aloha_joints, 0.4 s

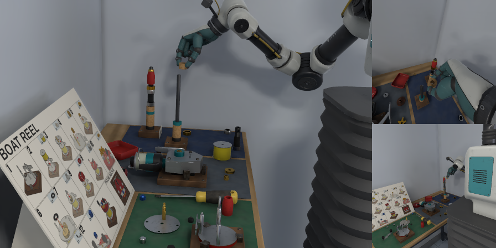R joints 15 42 120 24 -89 73, 503 -390 1071, 34 30 -89, 66 -75 0, 12, tips 15 28 124, 15 65 125, 6 45 63, -11 43 56, -22 42 51. Torso joints 396. Base. Camera 556 1045 1334, -5 -95 -31, -100 3 4
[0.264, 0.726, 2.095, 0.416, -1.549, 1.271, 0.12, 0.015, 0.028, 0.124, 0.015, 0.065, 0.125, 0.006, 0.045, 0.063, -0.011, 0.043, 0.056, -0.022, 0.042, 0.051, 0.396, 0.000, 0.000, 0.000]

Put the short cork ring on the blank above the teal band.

[0.298, 0.692, 2.085, 0.432, -1.559, 1.206, 0.00, 0.016, 0.041, 0.121, 0.017, 0.052, 0.122, 0.006, 0.045, 0.063, -0.011, 0.043, 0.056, -0.021, 0.041, 0.051, 0.396, 0.000, 0.000, 0.000]
